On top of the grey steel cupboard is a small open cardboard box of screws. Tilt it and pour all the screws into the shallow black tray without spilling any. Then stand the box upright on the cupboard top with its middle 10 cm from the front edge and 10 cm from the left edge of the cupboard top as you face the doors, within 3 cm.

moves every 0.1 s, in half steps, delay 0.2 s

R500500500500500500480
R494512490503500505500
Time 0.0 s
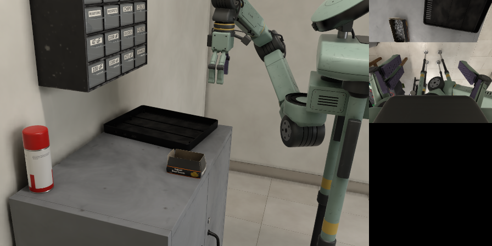C521 R535578541500600500531500595120e584561602

R488530476505500514500
R479548461508500525500
R472562449510500532500e481508501
R470570442511500536500e459516499
R469572440511500536500e441522496
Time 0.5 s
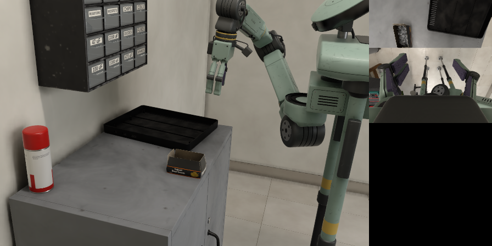C521 R532585535488599505531500595100e584561602

R469574440510500538500e428522489
R469572440510500538500e425516478
R470570442510500538500e416514467
R471570440511498536500e407514454
R473562445510498532500e413510447
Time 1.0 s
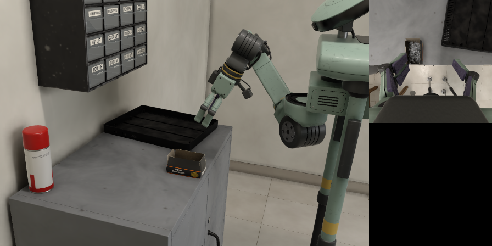C521 R524602522460591514532499595100e569565599

R477554454507500529500e420514443
R482540466504500522500e436516454
R488530476504498516500e452514462
R494516484502498509500e473508476
R498506493501500504500e488504491
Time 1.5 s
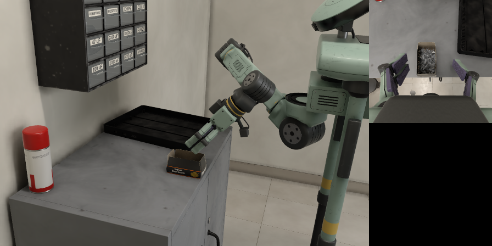C521 R517618508436574522532500595100e548568586

hold
hold
R500502500
R493514502
R484528506
R473542509
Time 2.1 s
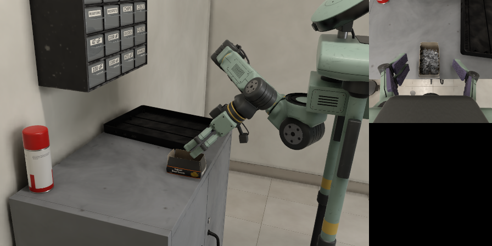C521 R517620507434572522532500595100e544569583

R470550511500498500494
R471550509
R475542508500498500488
R482532505
R488524505
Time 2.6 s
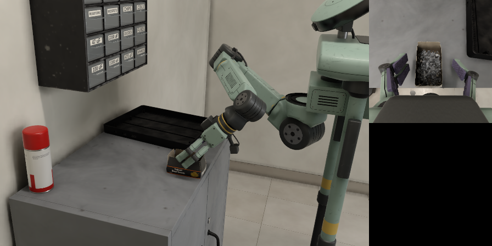C521 R510630509434572522531500595096e543573585

R493512502
hold
hold
R500498500500500500472
hold
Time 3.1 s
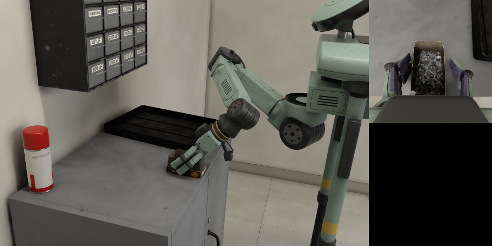C521 R507636510434572522531500595088e542575586

hold
hold
hold
hold
hold
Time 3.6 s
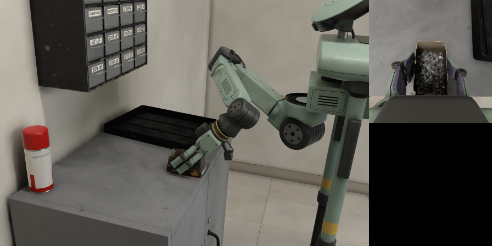C521 R507635510434572521531500595072e542575586

hold
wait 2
R495484505
R487464511
R479438525498496501500
R476424541498492501500e553518564
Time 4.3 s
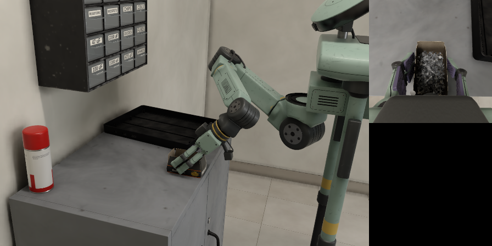C521 R507635511434572522531499595072e543575586

R475432568498484501500
R478456589498476501500
R483478601497472503500
R486486606495470503500
R486488606496470501500
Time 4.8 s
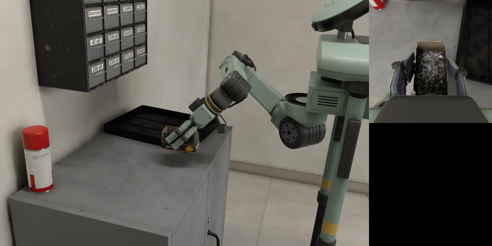C521 R501620524432572512519502598072e559584605

R488488606496470501500
R491492603494474500500
R493494608489476501500e583606514
R496500605484482500500
R498504605477486500500
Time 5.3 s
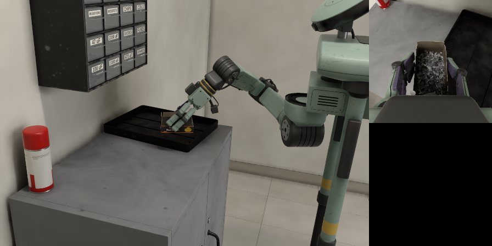C521 R498617552431572489492507599072e590613622

R501506604474490497500
R505506597474492495500
R504504576479494494500
R502502552486496496500
R499500525494498498500
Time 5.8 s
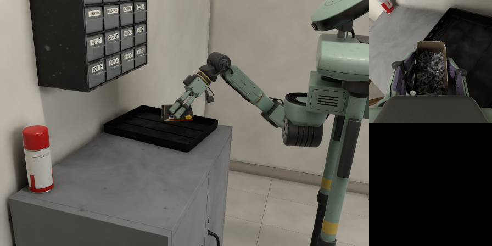C521 R498619579435568466479528594072e604635621

hold
hold
R501498496
hold
hold
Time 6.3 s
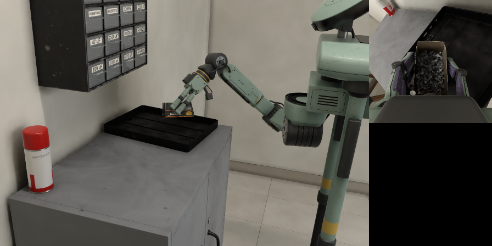C521 R498619586437566460477534591072e605638621

R502498501486504498500
R502500501474510497500
R502502501461514498500
R502502499455516496500
R502502501450514495500
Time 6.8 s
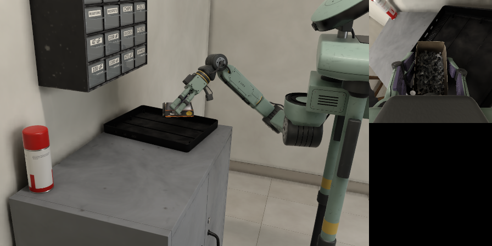C521 R498620586436563456481542589072e605640620

R502500501450512493500
R502500501450510493500
R502498499450506493500
R502496499449504490500
R502494501449502490500
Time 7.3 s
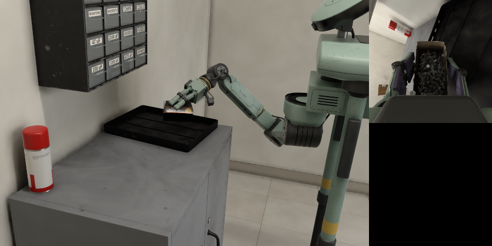C521 R498621586432543441493577564072e607654615

R502492501451500489500
R502490501450498484500
R502488499451496482500
R502486499451494481500
R502486499454492477500
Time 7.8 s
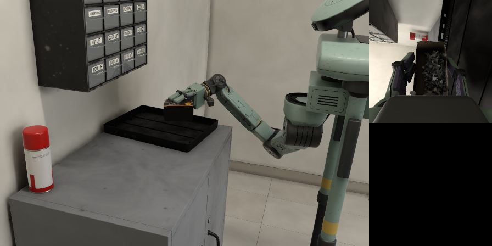C521 R499619586435519427503597523072e606664609

R502486501457490474500
R504486501460490472500e497498503
R504486501458488470500e496494505
R502488501463486467500
R502488501466484464500
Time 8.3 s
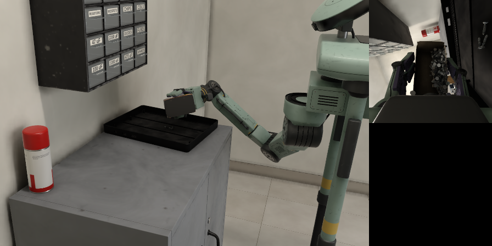C521 R499616586443500418525595483072e604667608

R502490501469484462500
R502492501471484461500
R502494501474484458500
R502494501477482456500
R504496501479482457500e495468517
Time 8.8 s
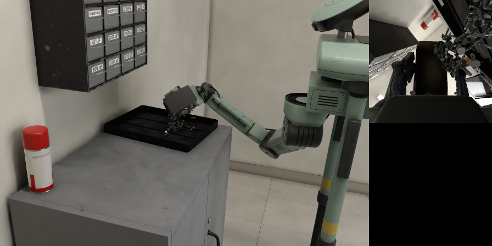C521 R500614586453491412557573462072e602663610

R502498501480482457500
R502496501483482456500
R502496501484484458500
R502496501489488466500
R502498501492492477500
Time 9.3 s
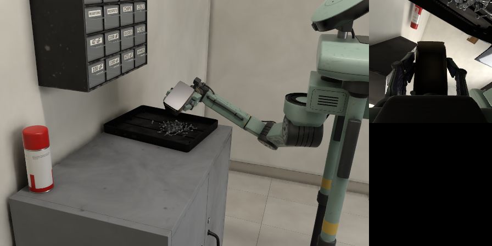C521 R500613587464491407585537463072e600655614

R500498500495494488500
hold
R501498498500500500500
hold
hold
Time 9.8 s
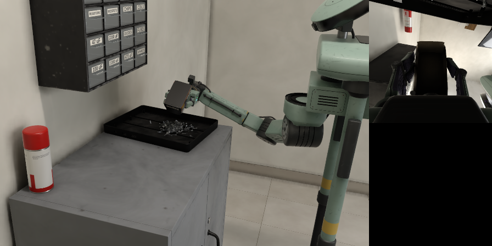C521 R501613587470490405593518468072e598652616

R500500500512508518500e508500500
R498502499523514537500
R498502499535520553500
R496502499543522562500e516514494
R498502499551520564500
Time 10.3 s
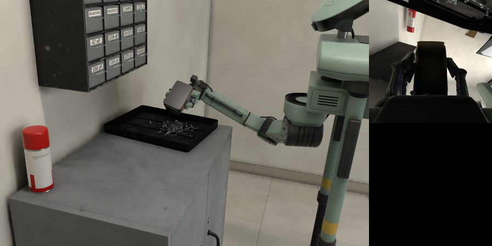C521 R501613586465494406588532465072e600652616

R499500498555518565500
R497500495558516561500
R495500488560512560500
R495500474565508557500e510500501
R492498461568504554500
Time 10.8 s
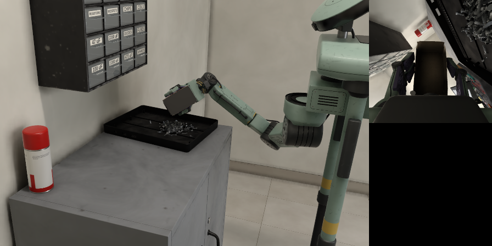C521 R500614586448512416548586482072e604656614

R492496444570500548500
R492494431573498545500
R489494418576494539500
R488496408578494534500
R485498394572498526500
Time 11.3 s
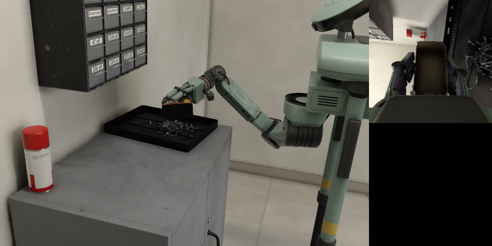C521 R497613574435533432503591541072e604654615

R484498377569504519500
R483500373559512510500
R484504369553516504500
R483504371546516498500
R484504367543518493500
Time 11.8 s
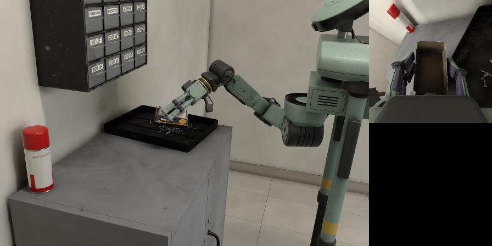C521 R493613545425555463489545588072e593628622

R483506371536518491500e337328389
R483508371530518489500e347358361
R483510373519518491500e368392346
R484514375512518493500e380440345
R484518375506520493500e374506346
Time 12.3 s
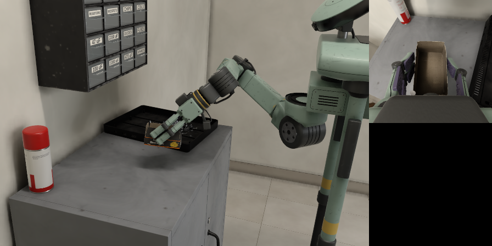C521 R488616512426567497505510599072e554583601

R485524372504520495500e384530338
R485530374504518495500e419518341
R487534374503518497500e444508342
R488548393501516496500e461518367
R490564414499510498500
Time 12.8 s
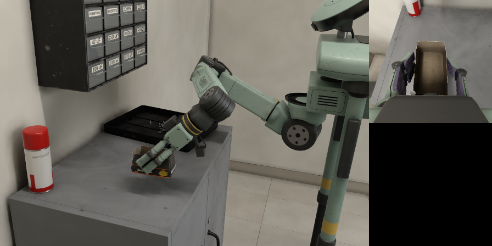C521 R484621479431571515522501597072e525579560

R493560448499506498500e488518439
R496540476e498504470
R498520493
hold
hold
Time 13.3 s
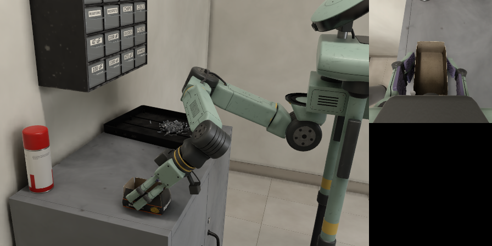C521 R482635459434572522531500595072e519583536

R500502500500500500516
hold
hold
hold
hold
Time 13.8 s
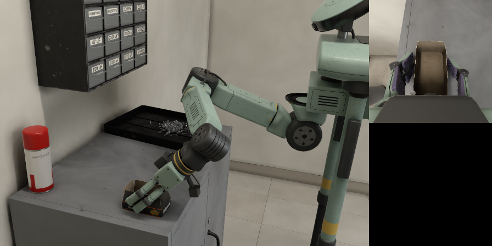C521 R481635459434572522531500595080e519583536

hold
R502498501500500500532
R514480495
R529456491
R545430485
R555420482
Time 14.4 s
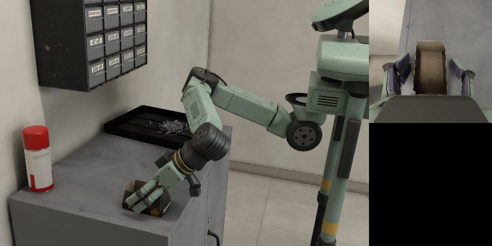C521 R482634459434572522531500595095e519582536

R552424483
R541440488
R523464492
R509486496
hold
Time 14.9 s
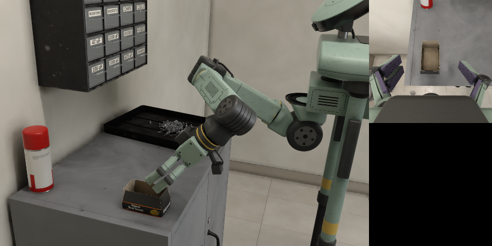C521 R495616455434572521531500595120e524573532

hold
R500500500
hold
hold
hold
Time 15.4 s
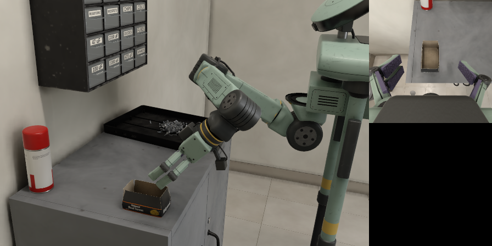C521 R496614455434572522531500595120e524572531

hold
hold
hold
hold
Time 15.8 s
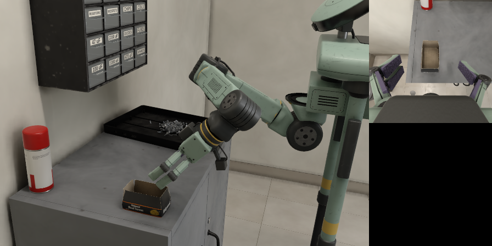C521 R496614455434572522531500595120e524572531

hold
hold
hold
hold
hold
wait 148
done
